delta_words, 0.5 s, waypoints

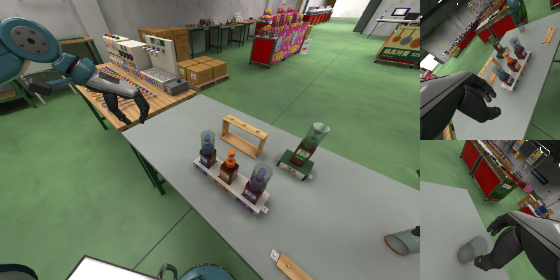R 580 425 81, 0 100 0, 98 0 -21, 62, tips 15 9 124, 24 85 125, 6 85 125. L -226 250 342, 0 100 0, -92 0 -39, 22, tips 15 -28 124, 24 -65 125, 6 -65 126. Base. Head 12 45. Camera 1343, 0 70 71, 100 0 0

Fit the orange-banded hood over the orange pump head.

R left 1 down 41 tipaway 0 open 1t500500500i500500500m500500500 L right 0 open 1t500500500i500500500m500500500
